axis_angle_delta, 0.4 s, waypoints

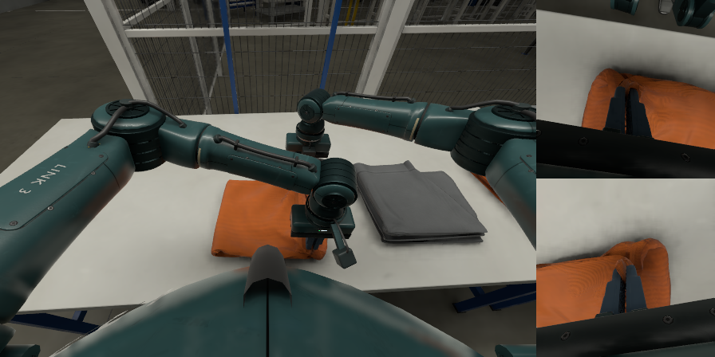R 540 -103 895, 1 1 -100, -3 -100 -1, 4. L 311 -100 895, 0 0 -100, 4 100 0, 4. Base. Head 0 48. Camera 108 0 1340, 67 0 -74, 0 -100 0

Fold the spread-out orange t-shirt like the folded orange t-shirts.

right position: 0.1 -1.2 -2.0; rotation: 0.10 -0.98 0.17 0.1; gripper: 0.3
left position: 0.0 -1.1 -2.1; rotation: -0.82 -0.19 0.54 0.1; gripper: 0.6
base: 0.0 0.0 0.0
head: -0.1 0.0
